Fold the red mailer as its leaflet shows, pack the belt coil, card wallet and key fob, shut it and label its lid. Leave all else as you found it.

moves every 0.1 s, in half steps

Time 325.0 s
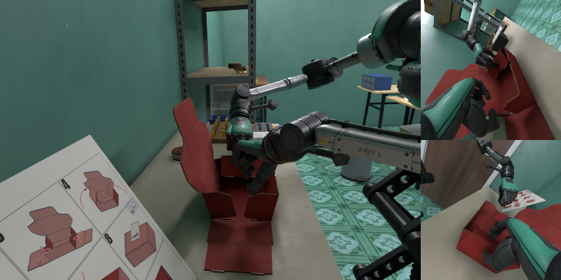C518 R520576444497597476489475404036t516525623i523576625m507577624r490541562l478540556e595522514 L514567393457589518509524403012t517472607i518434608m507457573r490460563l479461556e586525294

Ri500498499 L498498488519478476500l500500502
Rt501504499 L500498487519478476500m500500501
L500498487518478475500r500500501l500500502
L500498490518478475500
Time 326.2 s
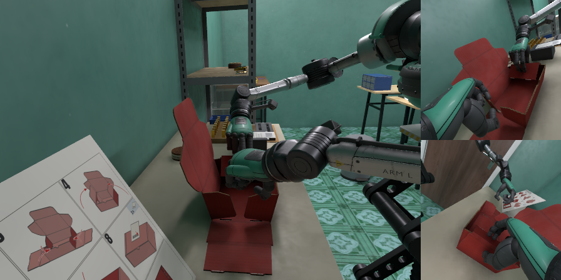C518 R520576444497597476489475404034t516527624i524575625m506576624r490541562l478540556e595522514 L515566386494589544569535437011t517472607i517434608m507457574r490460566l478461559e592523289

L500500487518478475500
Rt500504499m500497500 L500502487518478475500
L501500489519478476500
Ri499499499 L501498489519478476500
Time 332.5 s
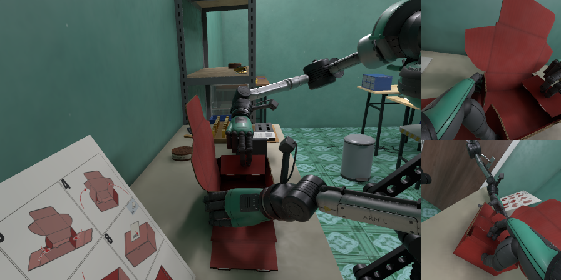C518 R520575444496596472486472405037t515521625i523573625m507574624r490541562l478540556e596522515 L512583398509562578599500489096t512535609i521369606m503377618r488385617l472385594e593539299

R501494489488504502500 Lm501509502
R501494486490504500500t504515497 L502504512t504489508m501508502r500498499l500501500
R501494486493502501500t504518496m500499500 L500506513t504494504i500503503m500510503r500498498
R503498487494500499500t505520495m500498500 L499504514t504494502i500506504m500513504r500499499l500496497
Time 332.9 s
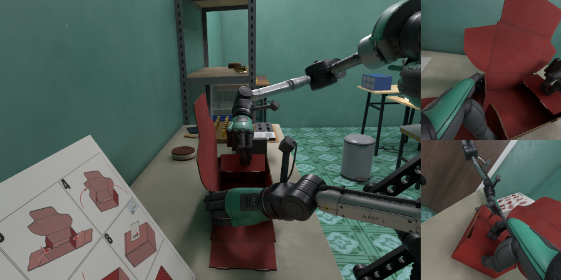C518 R520574444494594468485467407041t514517625i523572625m507574624r490541562l478540556e598523516 L513583398509562578599500488096t511530613i521370607m504376617r488384616l472389598e592539300

Rt505523495 L499504514t504492503i500508505m500515504r500499499
Rt506525494 L499504514t504492504i500506504m501513504
R501498486t506527494 L497504513t504494503
Rt506529493m500498500
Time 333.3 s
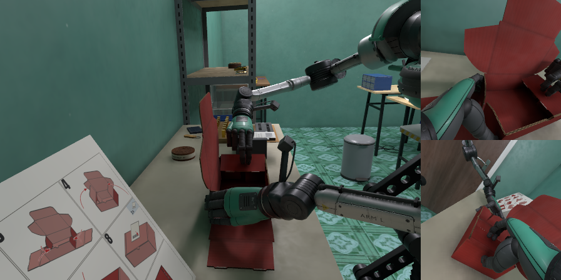C518 R520574444494594468484467407040t515518624i523572625m507573624r490541562l478540556e598523516 L512582399509562578599500488096t510526614i520373609m504377618r487383615l472386595e592539300

Rt506530492
Rt506532491
Rt507533491
Rt507534490m500497499
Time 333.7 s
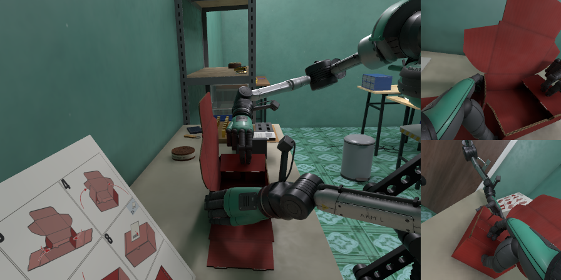C518 R520574444494594468484467407039t515519624i523572625m507574624r490541562l478540556e598523516 L512582399509562578599500488096t510527614i520373609m504378618r487383615l472386595e592539300

Rt507534489
Rt507535488
Rm499497499
Rm499496499
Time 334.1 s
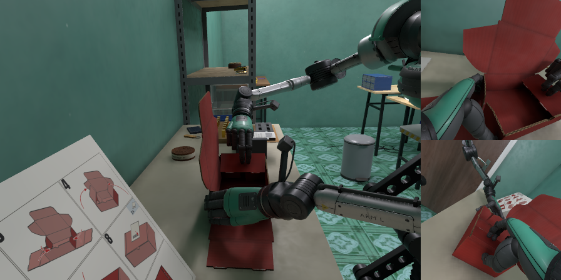C518 R520574444494594468484467407035t515522623i523572625m507573624r490541562l478540556e598523516 L512582399509562578599500488096t510527614i520373609m504378618r487383615l472386595e592539300

Rt507533489
Rm500496500
Rt506532489
R502504480504498499500t501509499i500497501m500502501r500500504l501500503 L502506512t506482508i500509505m500515504
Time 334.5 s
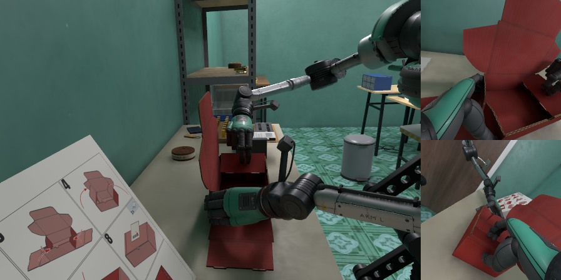C518 R520574444494595468484468407035t516522624i523572625m506572624r490541562l478539556e598523516 L512582399509562578599500488096t510527614i520373609m504378618r487383615l472386595e592539300

R502508483516494497500t500503501 Lt507467512i500516508m500520505
R501510486526492497500t500502501i500497501m500503501 L502506509t507465512i500517508m500521505
R501510494530492496500t502516497i500499499m500496499e470476488 Lt507460512i500518508m501523506r500502502l500502502
R500514500532490497500t504536490i499492497m499487496r500500498l500500498e469476487 Lt506460511m500523506r500503502l500503503
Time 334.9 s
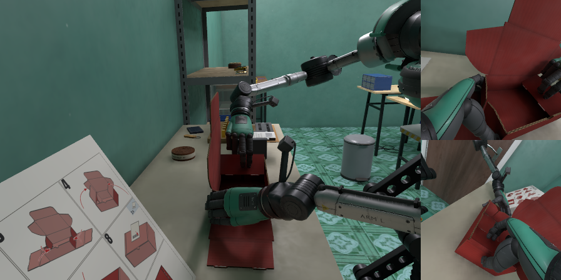C518 R520575444498599487489487401038t514518625i523571625m506572625r490541566l479539559e594520514 L512582399509562578599500488096t511525616i521379612m504379619r488384616l472387596e592539300

R500516503532490497500t507549480i498483494m499480492r500500497 Lt505461511m500524506r500503502
R500516500533492496500t507548479i498481494m499481493l500500497
R499516496532492495500t506543480i499485496m500487496r500500497
R500512490523492497500t505537482i499489496m500491497r500500497l501501498
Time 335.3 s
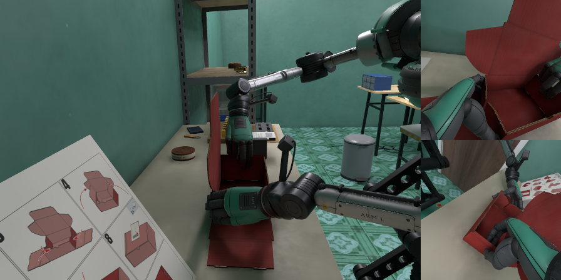C518 R520577447500599511495511401011t516533622i522559622m506559620r490540562l479540556e588516511 L512582399509562578599500488096t510524617i521378612m504379619r488386618l472390599e592539300

R500510490512496498500l501501498
Ri499490496r500500497l500501498
Rl500500498
R502510496492498499500r500501497l500500498
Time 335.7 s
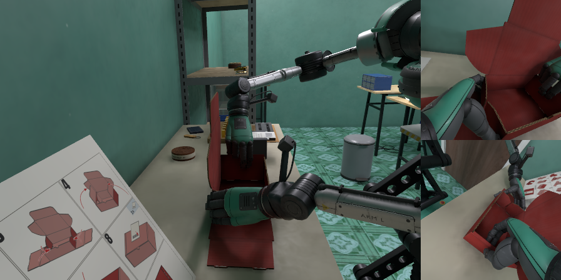C518 R520577447500599513496513401011t516533622i522559622m506558621r491541559l479540553e586515510 L512582399510562578599500488096t511524617i521378612m504378619r488386618l472390599e592539300

R503508500477498501500l500501498
R503508503466500499500
R501508502462500500500r499501499l500501499 Lt504462509m500526505
R501508502462498500500t504533483i498488495m500491495r499501499
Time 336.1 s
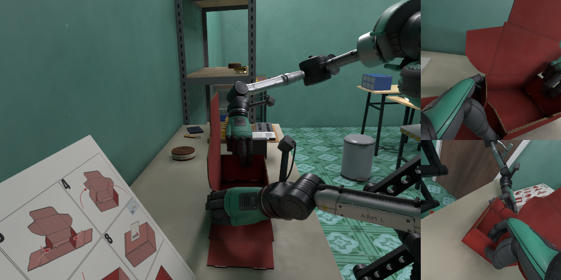C518 R520577448499599490496490401009t516536621i523561623m506560622r490542557l478542552e591519513 L512582399510562578599500488096t511523617i521378612m504379619r488386618l472390599e592539300

R502508499460498499500t504531484
R502508499460500499500e517528499
R500508497462500500500t504529486i499485494m499489495r500501499e515528496
R500506497462500500500e511530491
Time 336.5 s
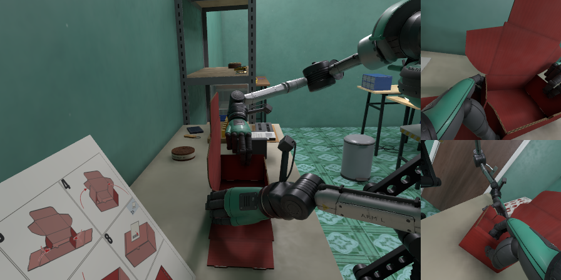C518 R520577449498593463496463407008t516538620i522562624m506561623r490543556l478542551e595524513 L512582399509562578599500488096t511524617i521378612m504379619r488386618l472390599e592539300

R500506497462500500500t504527487i499484493m499488493
R501508494
R500508490504498499500
R500510487523498499500t503525488m499486491
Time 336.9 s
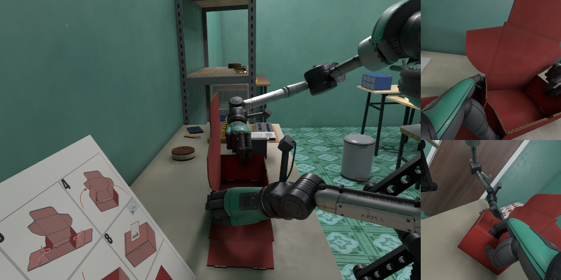C518 R520578449498589455496455411008t516539620i523562624m506562623r490543556l478542551e597527512 L512582399509562578599500488096t510523617i521378612m504379619r488386618l472390599e592539300

R501514486527498498500
R501520486526500497500
R500526487522500498500
R501528489516500500500t504529485i498487495m501491496 Li499515506m500527505
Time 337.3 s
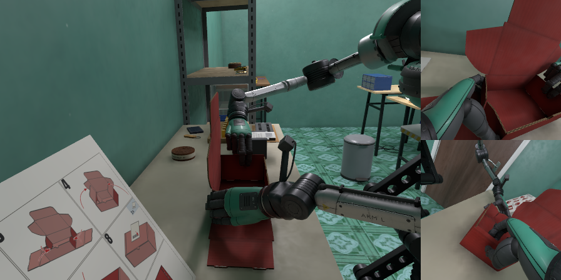C518 R520578449498596473496473404007t516539620i523561623m504560621r490543556l478542551e595523513 L512582399509562578599500488096t510523617i521378612m504379619r488386618l472390599e592539300

R501530492509498498500
hold
R501528492
hold
R501524492
R499516496
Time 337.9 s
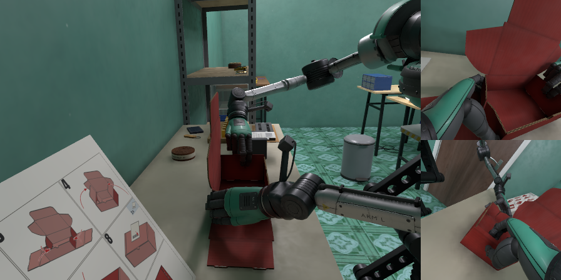C518 R520578449498597475496475403007t516539620i522562623m506561621r490543556l478542551e594522513 L512582399509562578599500488096t510523617i520378612m504379619r488386618l472390599e592539300

R500510497499498498500
R500506497494500499500
R499504498487500500500
R500504500476500499500
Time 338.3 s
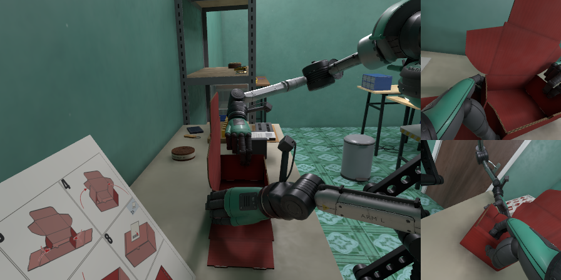C518 R520578449498596471497471404007t516540620i522563623m506561622r490543556l478542551e595523513 L512582399509562578599500488096t511523617i521378612m504379619r488386618l472390599e592539300

R500504500469500500500e508520494 Lt503463509i499514506m500528506
R500504500466500499500
R500502500467498501500t504527486i499485494m500488494
R500502497467498501500
